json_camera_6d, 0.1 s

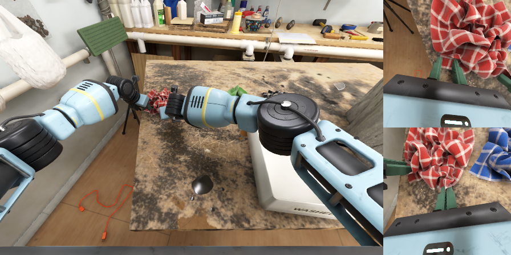R -93 -62 682, -21 4 98, 95 -23 21, 2. L -224 -99 729, 19 25 95, 93 27 -26, 25. Base. Head 0 47. Camera 483, 0 -68 -73
{"right": {"position": [-0.093, -0.062, 0.682], "rotation": [-0.228, -0.974, -0.010, 0.950, -0.225, 0.215], "gripper": 0.002}, "left": {"position": [-0.224, -0.099, 0.729], "rotation": [0.321, -0.929, 0.183, 0.928, 0.269, -0.258], "gripper": 0.025}, "base": [0.000, 0.000, 0.000], "head": [0.000, 0.821]}

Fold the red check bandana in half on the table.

{"right": {"position": [-0.093, -0.062, 0.683], "rotation": [-0.229, -0.973, -0.010, 0.950, -0.225, 0.215], "gripper": 0.000}, "left": {"position": [-0.224, -0.099, 0.730], "rotation": [0.321, -0.929, 0.183, 0.928, 0.269, -0.258], "gripper": 0.017}, "base": [0.000, 0.000, 0.000], "head": [0.000, 0.823]}
